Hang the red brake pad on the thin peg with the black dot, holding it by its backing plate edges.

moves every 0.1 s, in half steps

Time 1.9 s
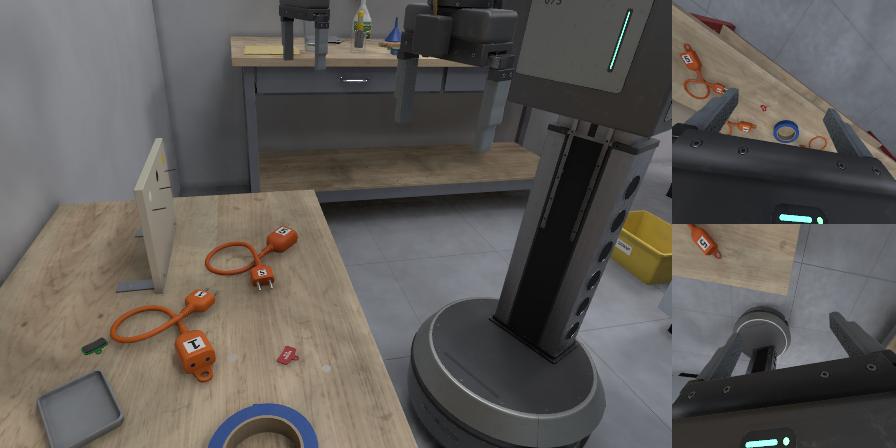C529 R483538481500600500442500581110e502464538 L530537373500600500559500419110e591467378

hold
B504500496
B515500487
B530499475
B544499463
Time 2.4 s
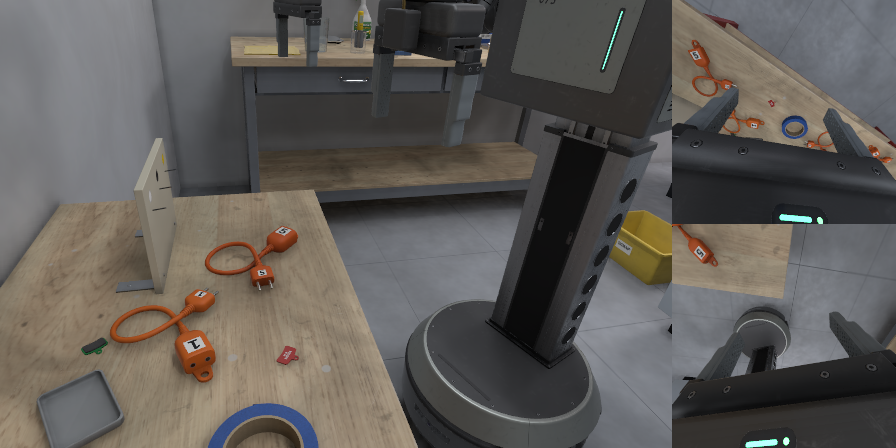C529 R477537484500600500446500584110e499464540 L518537374499600500554500416110e582466376

R488508500 L487508499 B554498456
B560497451
B559497450
B555498454
B547498462
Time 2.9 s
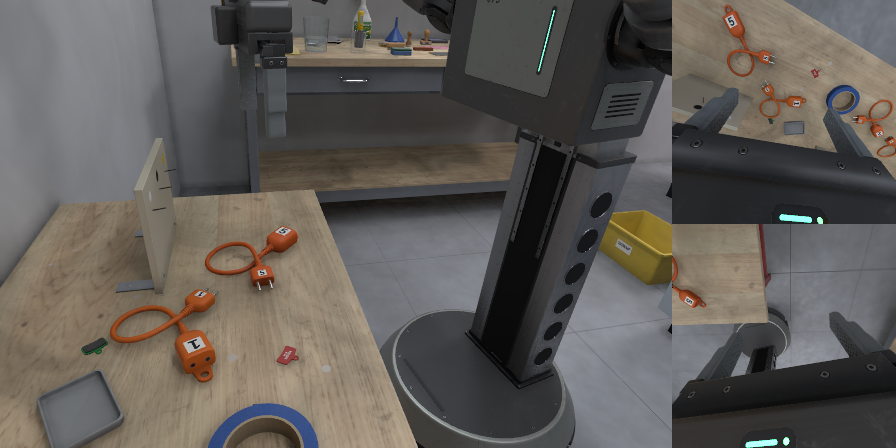C529 R452538496500600500461500592110e485464548 L474538381500600500540500408110e539467373

B535499471
B519499484
R508496498 L508494498
L513492498
hold
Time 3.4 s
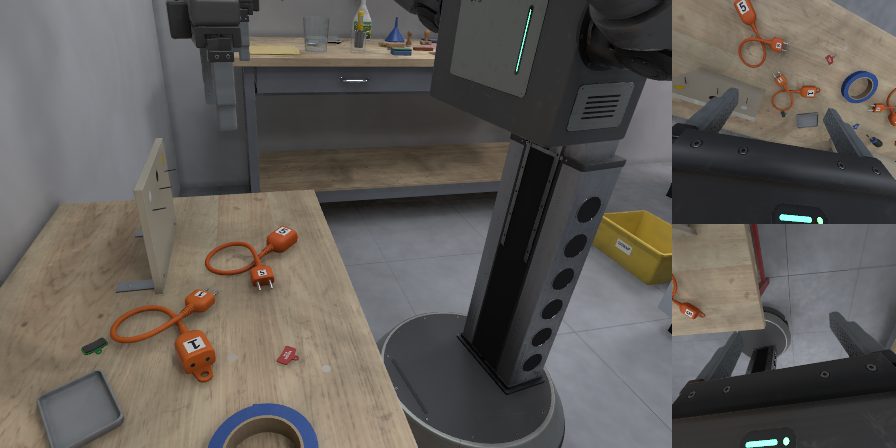C529 R448537500500600500465500594110e480464550 L465537383500600500536500407110e525467373

hold
R493504500
hold
hold
hold
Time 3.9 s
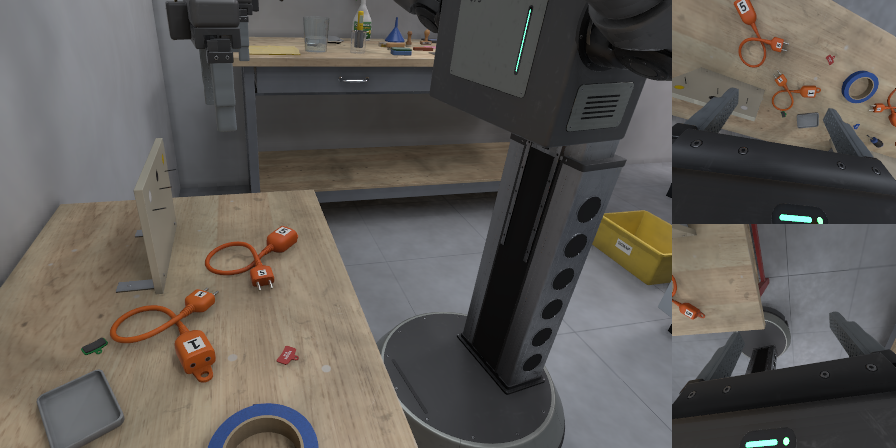C529 R447538500500600500465500594110e480464550 L464537383500600500536500407110e525467372

hold
hold
hold
R500504500 L500504500
R502514501e500514500 L503514499e500514500
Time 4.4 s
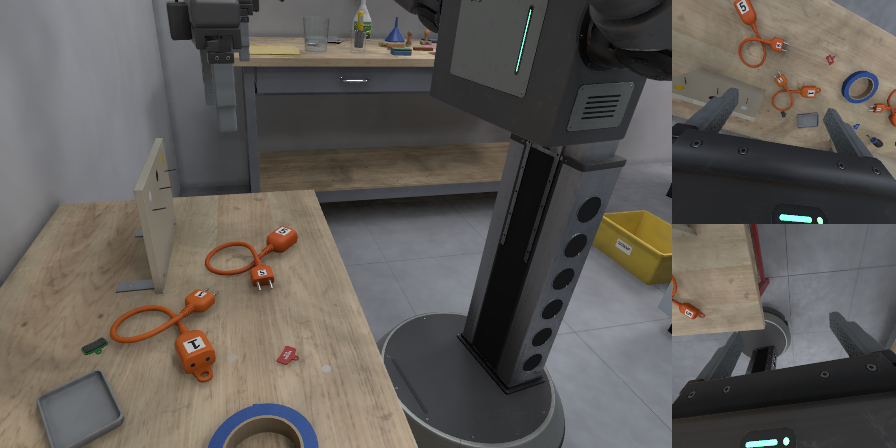C529 R447538500500600500465500594110e480464550 L464538383500600500536500407110e525467372

R503530499e500532500 L503530499e500532500
R500546500e500546500 L500546500e500546500
R498558499e497554501 L497558501e498552496
R497556501e497552501 L498556499e499552495
R500548500e499546502 L501548498e499546497
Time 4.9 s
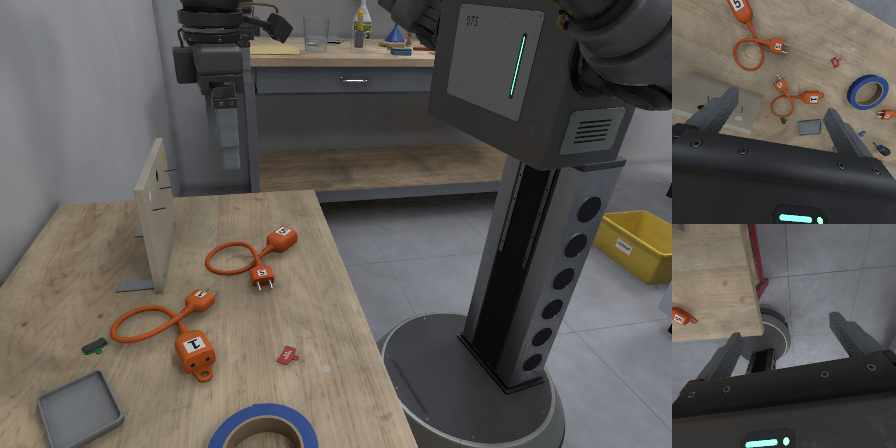C529 R447551500500600500465500594110e480474550 L464550383500600500536500407110e525477372

R503540499e502542501 L503540499e500542500
R503542499e500544500 L502542501e500544500
R500544500e500546500 L500544500e500544500
R498542499e500544500 L500544500e500544500
R500534500e503538499 L500534500e501538505
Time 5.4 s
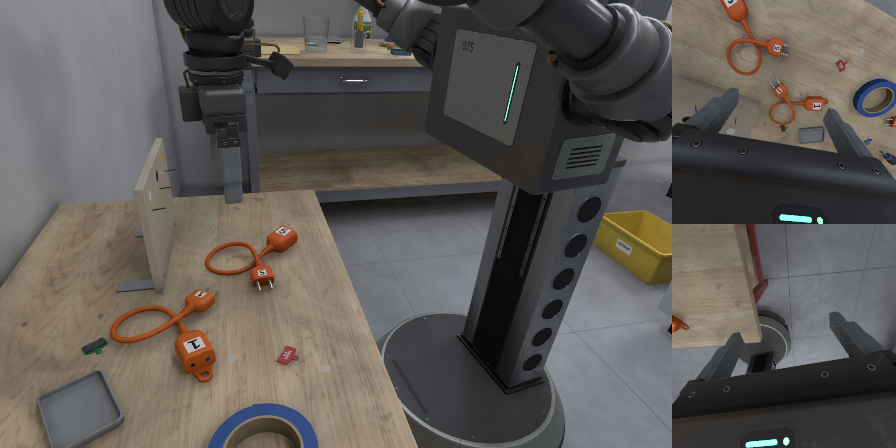C529 R447561500500600500465500594110e480486550 L464561383500600500536500407110e525488372

R502518501e504524498 L500520500e500526507
hold
L502498501
hold
hold
hold
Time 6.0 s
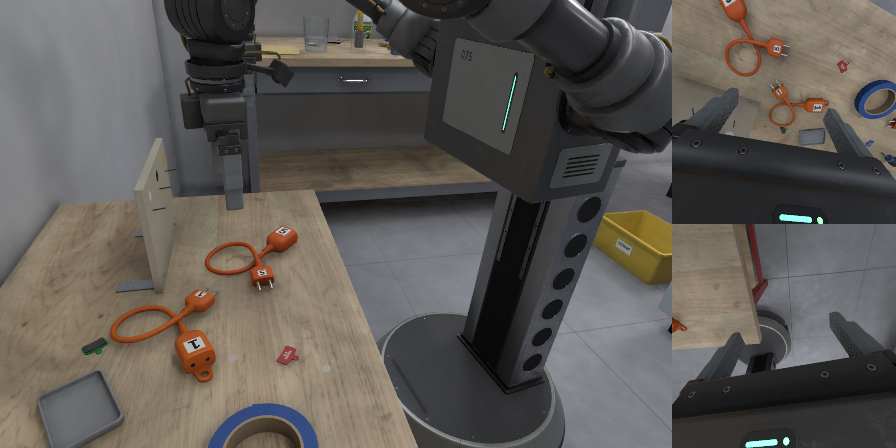C529 R447563500500600500465500594110e481488550 L464562383500600500536500407110e525491372

L494514490500508504500
L489528479502518508500e512502468
L483546466507530516500e520506442
L481558458509538519500
R501500498 L493576445510548522500
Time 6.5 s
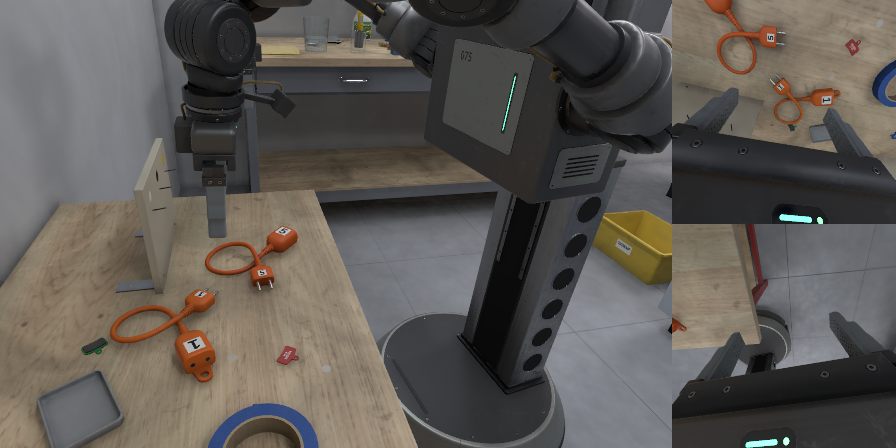C529 R447563500500600500465500594110e481489550 L461570378492600504518505402110e528493363

L511586434508552521477
L542584429501550510500
L565572434492542498460e537518438
L578554444487534490466e531502460
L575540452488526488460
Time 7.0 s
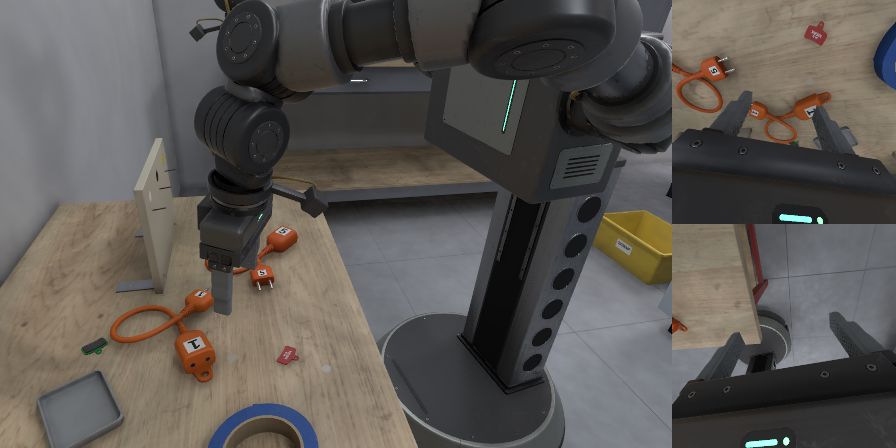C529 R447563499500600500465500594110e480489550 L471589362489599507479505402071e537501343

L568532459491520488500
L557524466493516489487e517514475
L545518475493512489500e509512485
L532510484492508490500e503506495
L518504492
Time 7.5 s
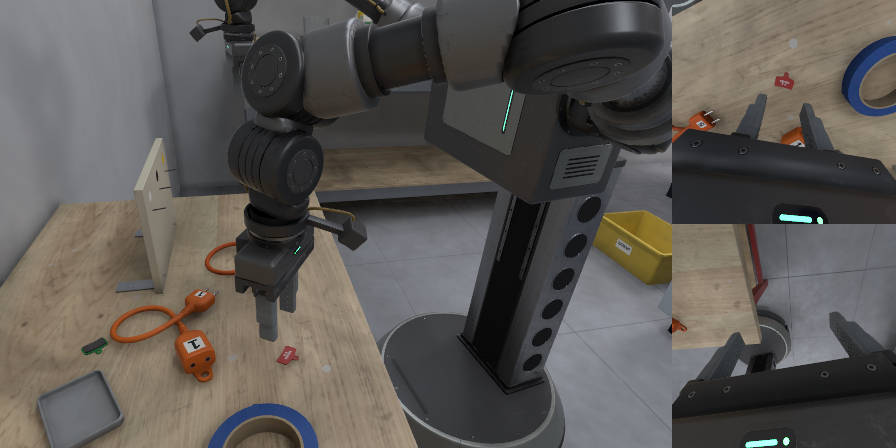C529 R447563500500600500465500594110e481489550 L485595354499600501467501406044e541502338

hold
hold
hold
L502516501
L503532502
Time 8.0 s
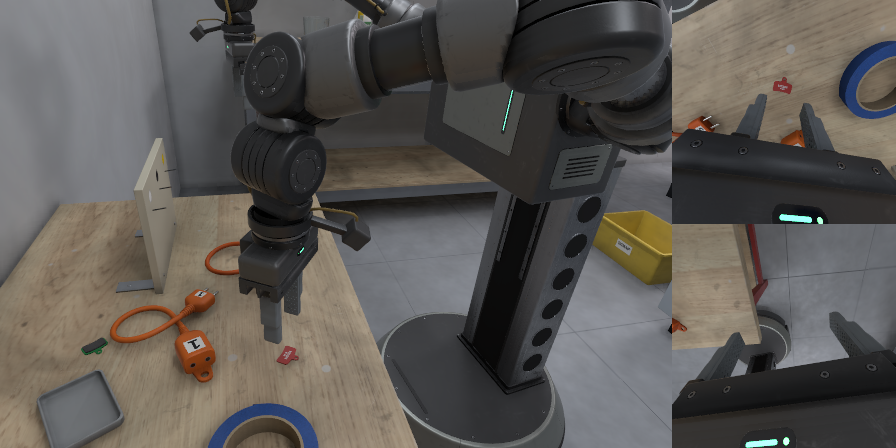C529 R447563500500600500465500594110e481489550 L485595354500600500466500406044e541503338

L503546502
L502550501
L502548501501500498500
L502538501
L500528500
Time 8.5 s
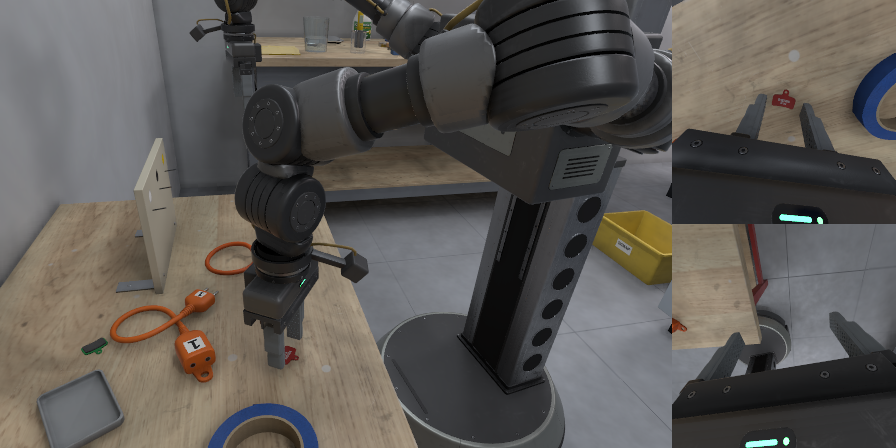C529 R447563500500600500465500594110e481489550 L486607354501600500466501406044e539510337

L500518500
L500510500
hold
hold
hold
L500502500500500500494
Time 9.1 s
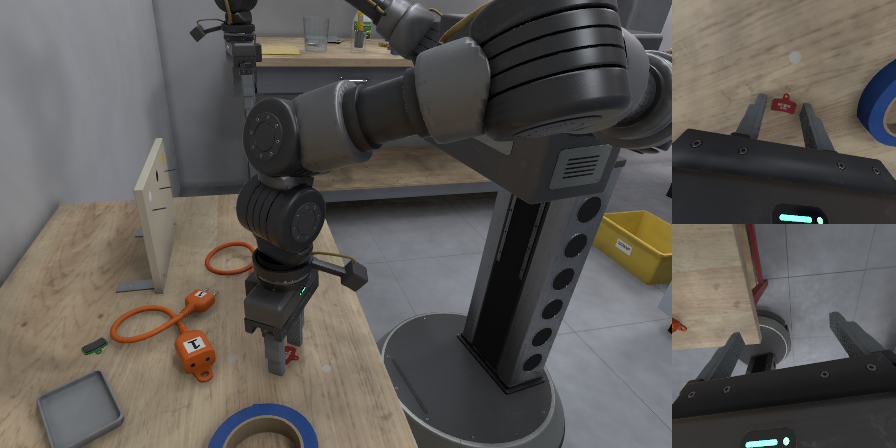C529 R447563500500600500465500594110e481489550 L486609354501600500466500406044e538512337

hold
hold
L500502500500500500494
hold
L500502500500500500494
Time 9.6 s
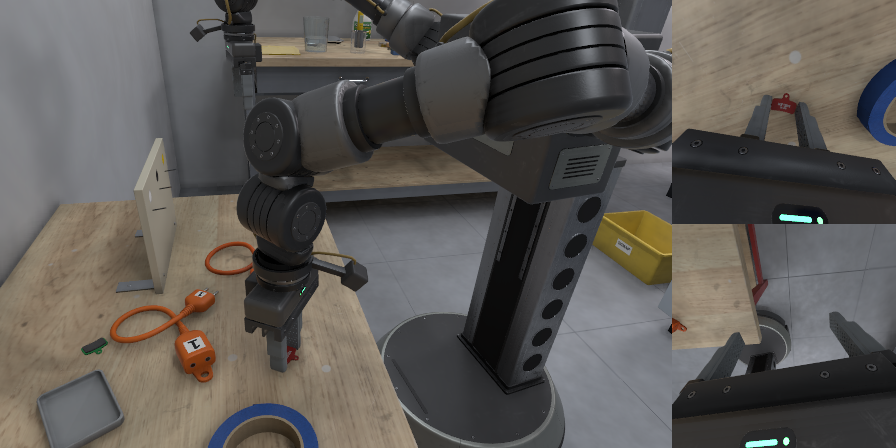C529 R447563500500600500465500594110e481489550 L486609354500600500466500406029e538512337

hold
L500502500500500500494
L500496500
L500486500
L500474500
L500466500
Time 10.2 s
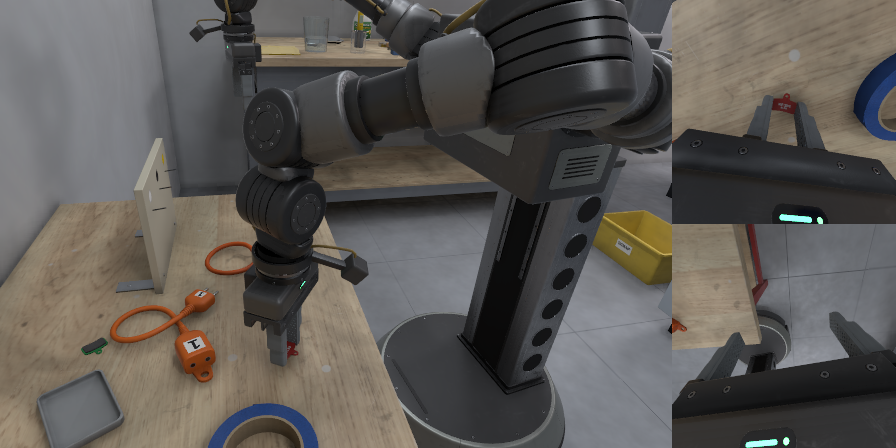C529 R447563500500600500465500594110e481489550 L486606354500600500466500406029e539511336

L502472501
L500484500
L500496500
hold
hold
L498492503498508503500
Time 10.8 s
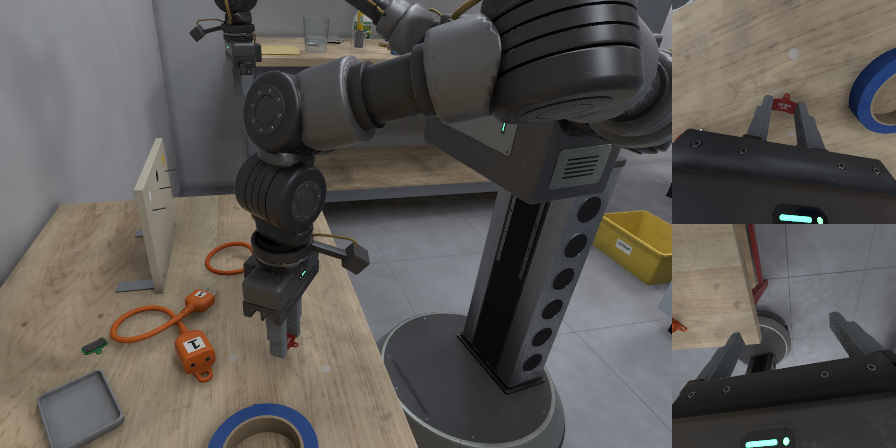C529 R447563500500600500465500594110e481489550 L486603354500600500466500406029e540508337

L496484507497516510500
L492476509495524516500
L490472508494528522500
L489466510492536525500
L488466512491542527500
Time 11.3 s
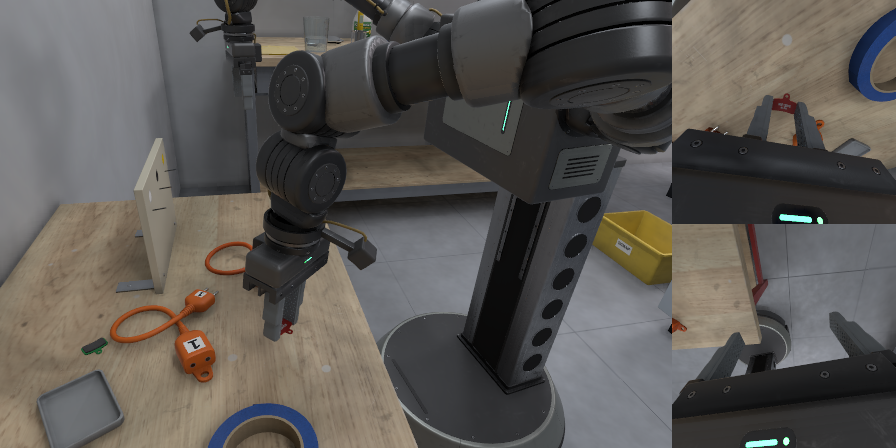C529 R447563500500600500465500594110e481489550 L484598356486599497448490415029e545504333

L486466515489546531500
L485472514489544531500
L484474516489544531500
L484476519489546531500e532498477
L483478520486546531500e531498479
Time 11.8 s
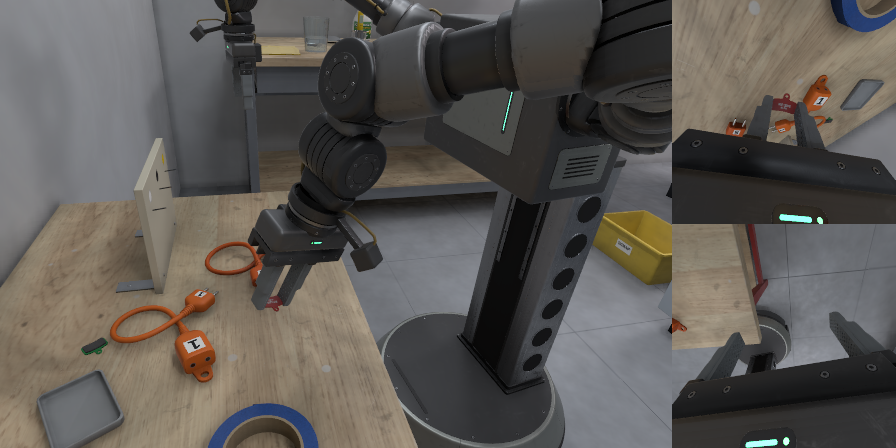C529 R447563500500600500465500594110e481489550 L480590360460591498425466443029e553502327

L482480522484544530500
R500500500 L479482524480544530500
L478482526477542531500
L477482528475542530500
L477482531474540529500
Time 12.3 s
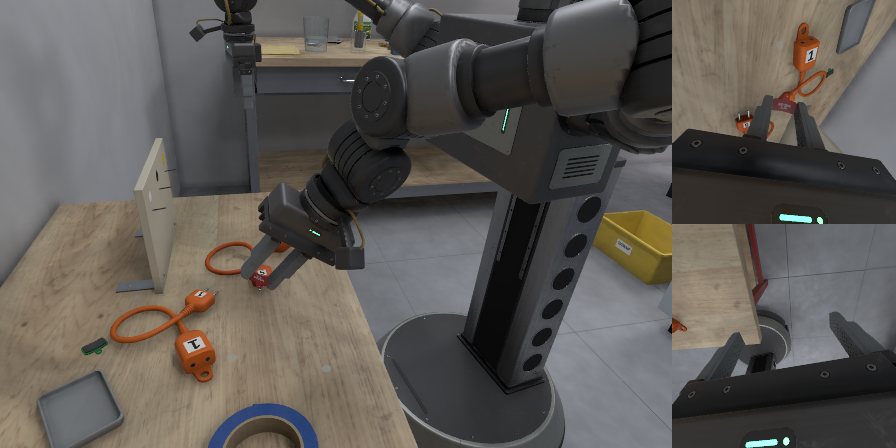C529 R447563500500600500465500594110e481489550 L475586366437578503423439481029e558504324

L474482531471538529500
L472482535468534530500e490514501
L471484537464532530500e483512506
L471486537462530529500e475514511
L469488540459528527500
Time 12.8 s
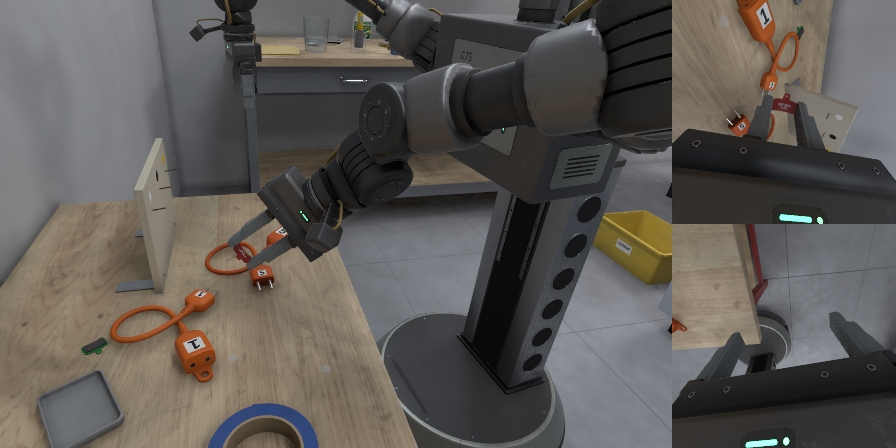C529 R447563500500600500465500594110e481489550 L468581375421561504441422522029e554508325

L468488542457526526500
L469492544454522526500
L468492546452518525500
L466496550451514524500e433514554
L464496549449510523500
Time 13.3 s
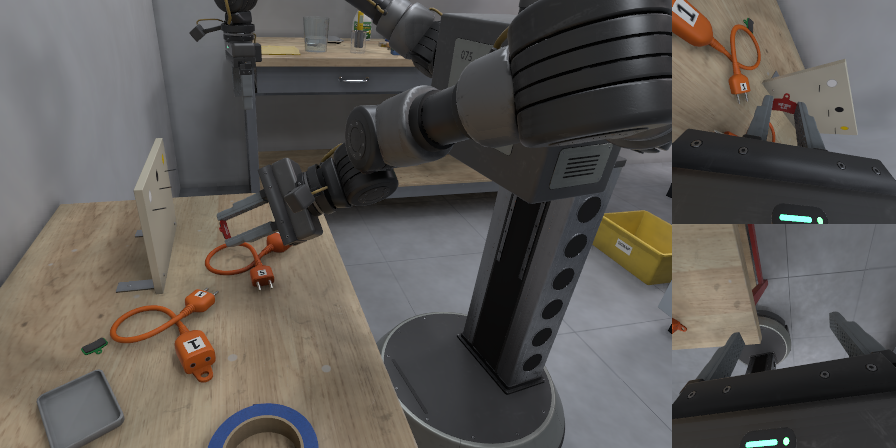C529 R447563499500600500465500594110e480489550 L460579386410543498465429561029e542512333

L464498549449508523500
L463496550448506521500e430510579
L463494555448504521500
L464490560450502522500
L467490567452502518500
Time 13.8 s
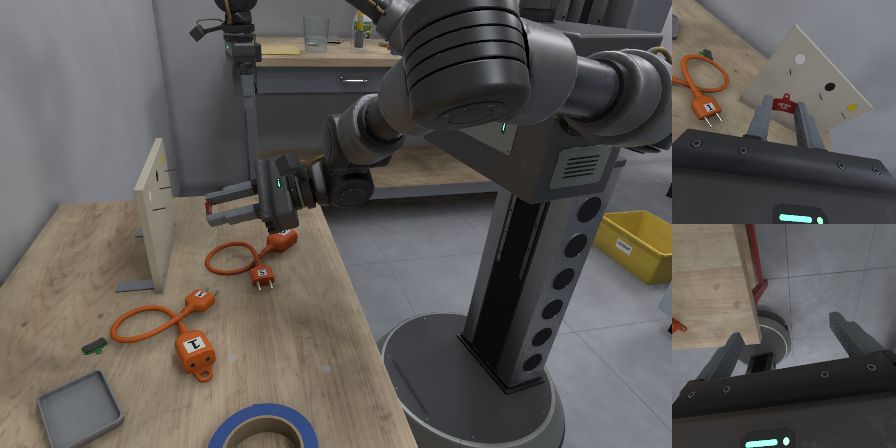C529 R447563500500600500465500594110e480489550 L451578399403523488479458588029e525515353

L473494570455502513500
L480496565458500508500
L490498557464500502500
L495500544470498496500
L498502531475498495500
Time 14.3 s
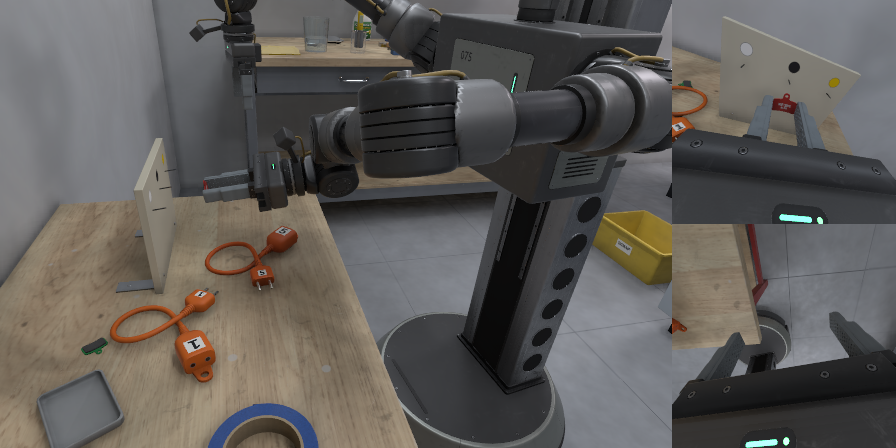C529 R447563500500600500465500594110e480489550 L447577414402513483481489598029e518535362

L499502518482496494500
L499500509489498496500
hold
L502500501497500501500
L502500501
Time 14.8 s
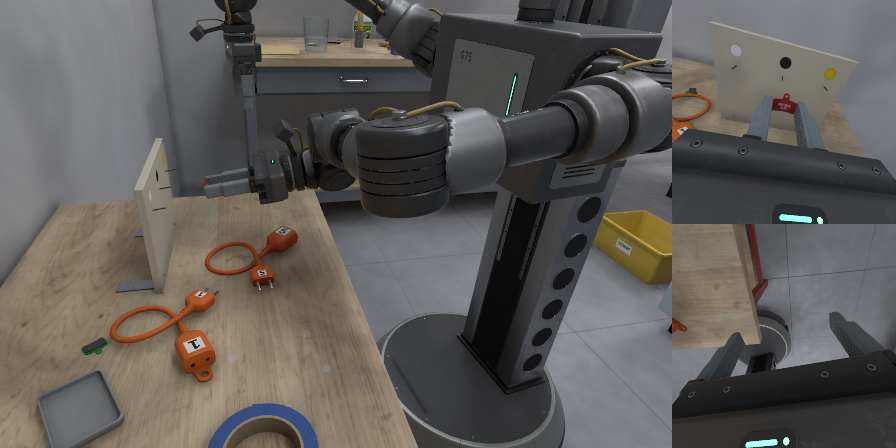C529 R447563500500600500465500594110e480489550 L446578416403514480479499598029e518543363

hold
hold
L488500493
L476502486498498499500
L464504483
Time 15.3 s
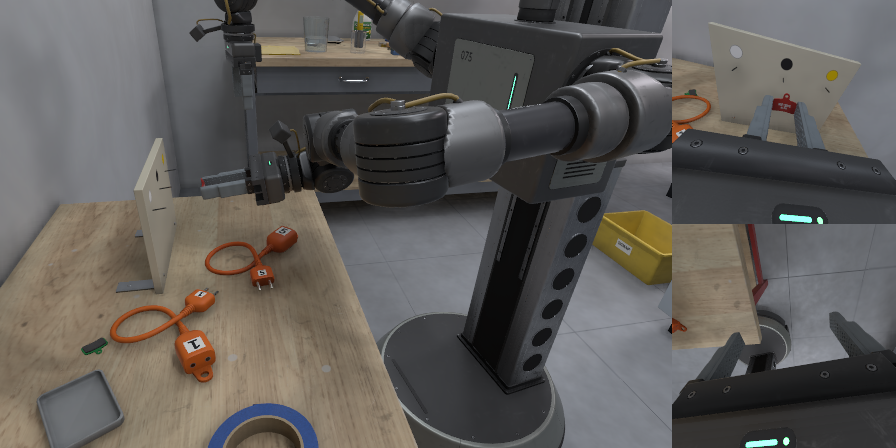C529 R447563500500600500465500594110e480489550 L444578415403514479479500598029e518539364

L458508484499498497500
L459504487
L467504490
L478504494
L486502496
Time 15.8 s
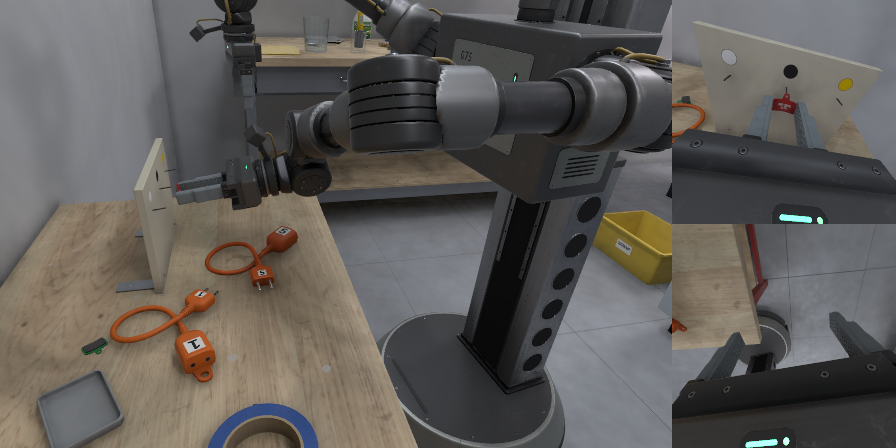C529 R447563500500600500465500594110e480489550 L435579412404515478478501598029e515529370

L494500499
hold
hold
L498500499
L497500498
L496500500
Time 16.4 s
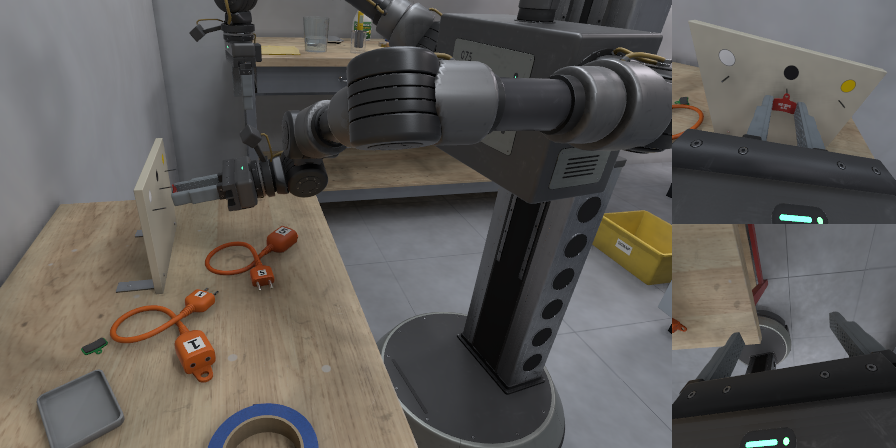C529 R447563500500600500465500594110e480489550 L434579412404515478478501598029e515528371

L496500500
L496502500
L495502497
L494502499
L492500498
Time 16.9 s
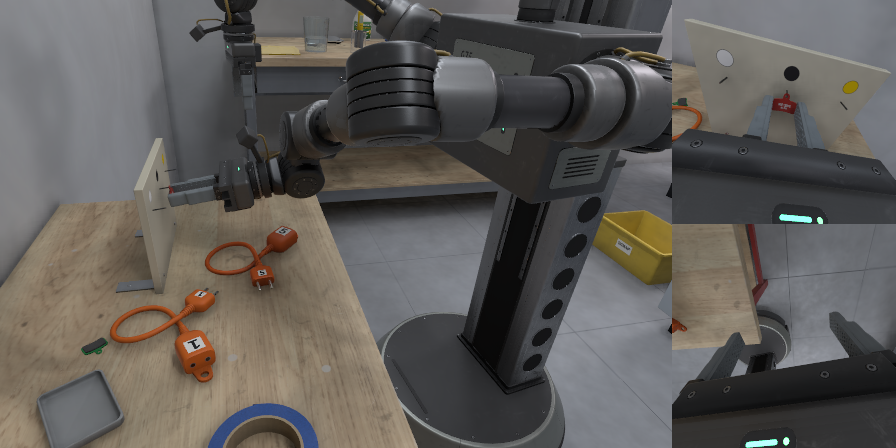C529 R447563500500600500465500594110e480489550 L433580412404515478478501598029e515527372

L492500498
L492500498
L492500498
L494502499
hold
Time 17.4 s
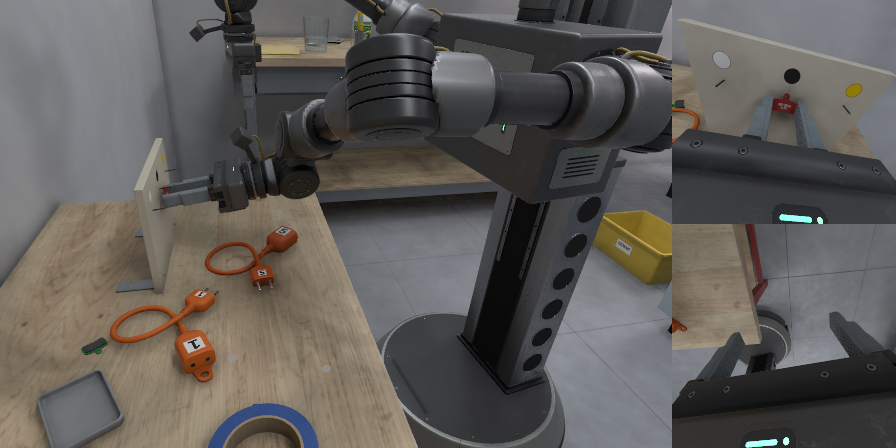C529 R447563500500600500465500594110e480489550 L431580411404515478478501598029e515526373

hold
hold
L500500500500500500523
hold
hold
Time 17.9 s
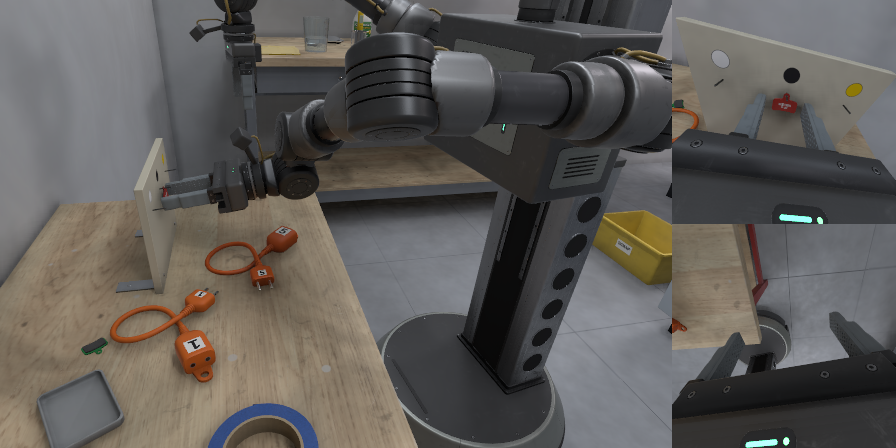C529 R447563500500600500465500594110e480489550 L430580411404515478478501598052e515526373

hold
hold
hold
L506498501
L517498503
L533496508500500500507
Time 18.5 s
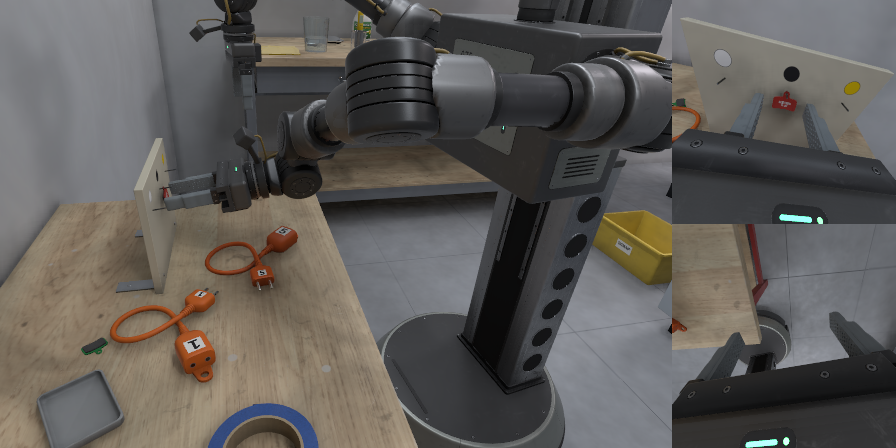C529 R447563500500600500465500594110e480489550 L433580412404515478478501598052e515527372

L547494511
L555492514500500500514
L557490513
L554490511500500500507
L548492510
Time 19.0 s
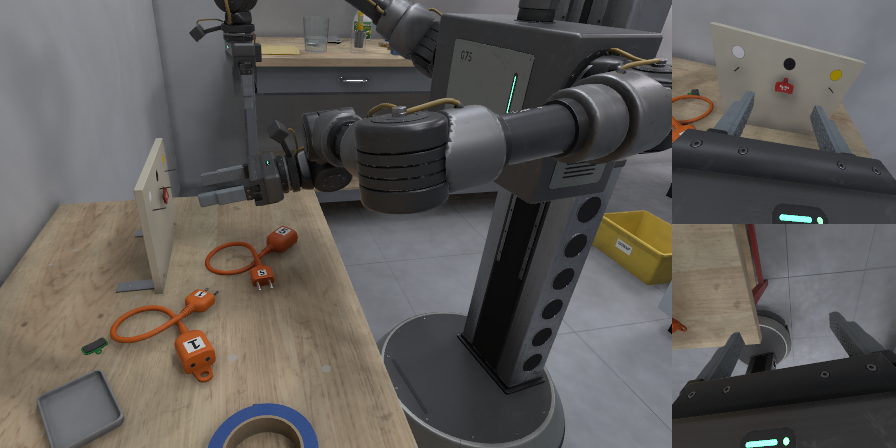C529 R447563500500600500465500594110e481489550 L446578415404516478478501598073e518542363

L539494509501498503507
L530496508
L519496504
L508498502500500500500
hold
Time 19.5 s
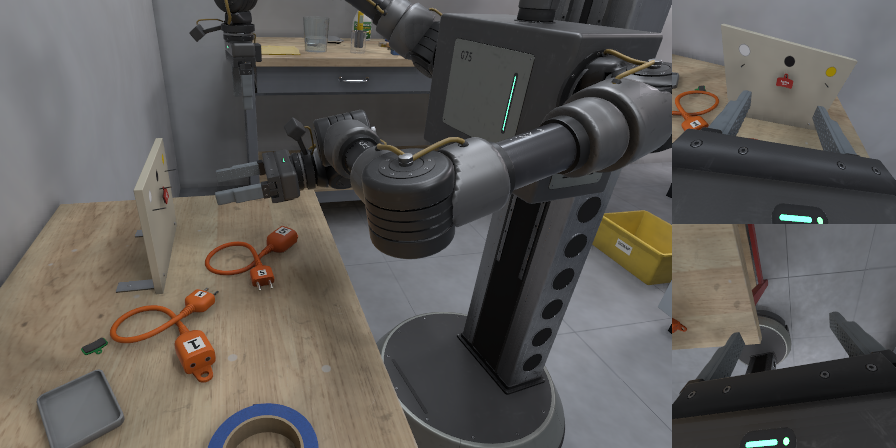C529 R447563500500600500465500594110e481489550 L451577416404515478478500597080e521553360

hold
hold
hold
hold
hold
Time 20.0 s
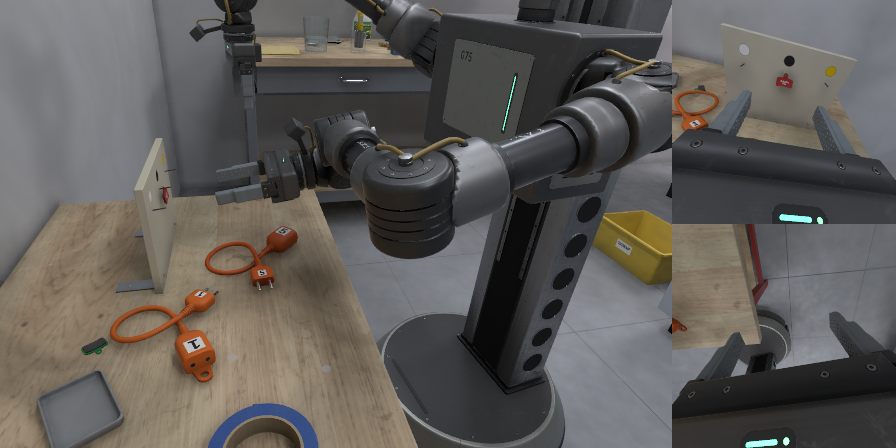C529 R447563500500600500465500594110e480489550 L451577416404515478478500597080e521553360

hold
hold
hold
hold
hold
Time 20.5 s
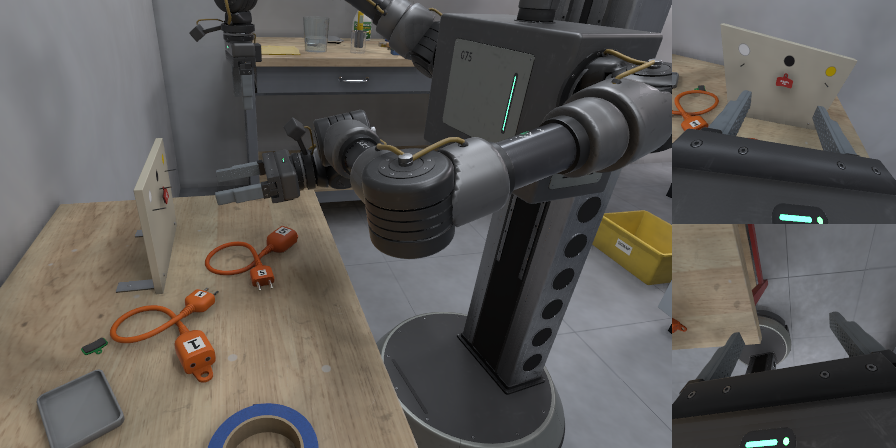C529 R447563500500600500465500594110e480489550 L451577416404515478478500597080e521553360

done
